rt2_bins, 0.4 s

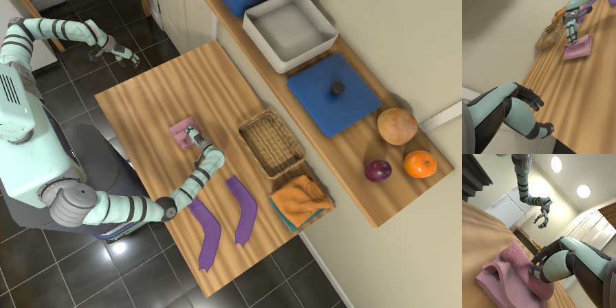R 502 -83 48, -5 63 -77, -6 77 64, 0, tips 15 35 103, 19 48 106, 3 44 105. L 424 276 162, 0 0 -100, -86 51 0, 34, tips 12 -16 104, 18 -63 105, 3 -63 105. Base. Camera 327 -541 1221, 23 22 -95, 84 -54 8

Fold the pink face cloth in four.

0 127 128 125 131 128 128 255 128 128 128 128 128 128 128 128 128 128 128 128 128 128 128 146 128 128 128 128 128 128 128 128 128 128 128 128
